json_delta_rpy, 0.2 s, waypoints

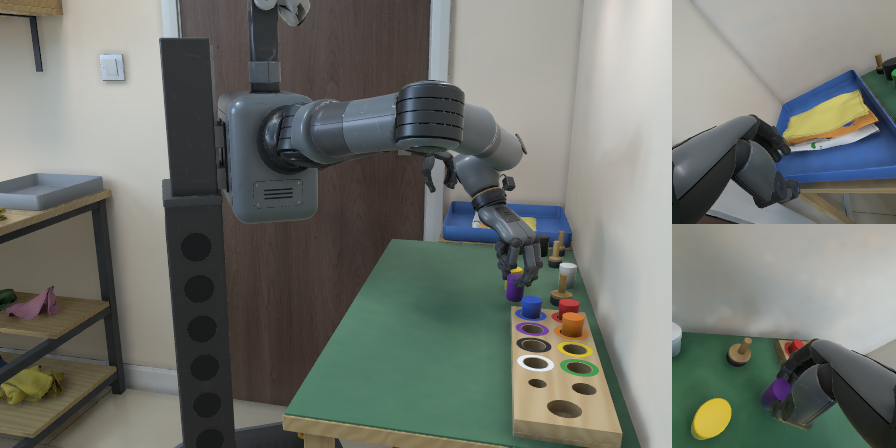R 457 -333 821, 1 0 -100, 24 -97 1, 26, tips 17 26 123, 26 69 124, 6 67 124, -14 43 57. L 571 244 876, 17 -1 -99, -99 4 -17, 37, tips 17 -20 124, 26 -73 125, 6 -73 125, -15 -73 121. Base. Camera -157 -1297 1220, 26 93 -26, 96 -27 -1

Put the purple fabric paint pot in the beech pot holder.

{"right": {"position": {"x": 0.2, "y": 0.1, "z": 22.4}, "grip": 0.11, "thumb": {"thumb_x": 1.0, "thumb_y": 9.0, "thumb_z": -1.9}, "index": {"index_x": 0.0, "index_y": -4.7, "index_z": -0.9}, "middle": {"middle_x": 0.0, "middle_y": -4.7, "middle_z": -1.7}, "ring": {"ring_x": 0.1, "ring_y": -0.3, "ring_z": 0.3}}, "left": {"position": {"x": -0.3, "y": 0.1, "z": 0.3}, "thumb": {"thumb_x": 0.1, "thumb_y": 0.2, "thumb_z": 0.0}, "index": {"index_x": 0.3, "index_y": 0.0, "index_z": 0.0}, "middle": {"middle_x": 0.0, "middle_y": -0.1, "middle_z": 0.0}, "ring": {"ring_x": -0.4, "ring_y": 0.0, "ring_z": 0.0}}}
